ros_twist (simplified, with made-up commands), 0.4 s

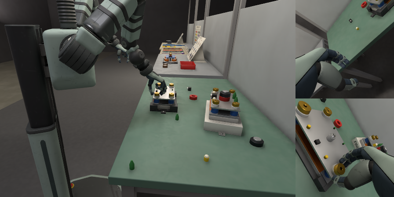R 410 -86 939, -1 0 -100, 98 -22 -1, 32, tips 13 17 104, 21 61 105, 5 62 105, -8 35 50. L 373 389 1016, 0 -1 -100, -94 34 -1, 37, tips 12 -15 105, 20 -64 105, 5 -64 105, -8 -34 55. Base. Camera 53 -863 1248, 34 86 -37, 93 -37 1

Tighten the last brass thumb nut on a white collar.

right_twist: {linear: {x: 0.000, y: 0.002, z: 0.003}, angular: {x: 0.01, y: 0.00, z: 1.52}}
right_gripper: {position: 0.033}
right_thumb: {thumb_x: 0.000, thumb_y: 0.000, thumb_z: 0.000}
right_index: {index_x: 0.000, index_y: 0.000, index_z: 0.000}
right_middle: {middle_x: 0.000, middle_y: 0.000, middle_z: 0.000}
right_ring: {ring_x: 0.000, ring_y: 0.000, ring_z: 0.008}
left_twist: {linear: {x: 0.001, y: 0.000, z: 0.000}, angular: {x: 0.00, y: 0.00, z: 0.00}}
left_gripper: {position: 0.037}
left_thumb: {thumb_x: 0.000, thumb_y: 0.000, thumb_z: 0.000}
left_index: {index_x: 0.000, index_y: 0.000, index_z: 0.000}
left_middle: {middle_x: 0.000, middle_y: 0.000, middle_z: 0.000}
left_ring: {ring_x: 0.000, ring_y: 0.000, ring_z: 0.000}
cmd_vel: {linear: {x: 0.000, y: 0.000}, angular: {z: 0.000}}
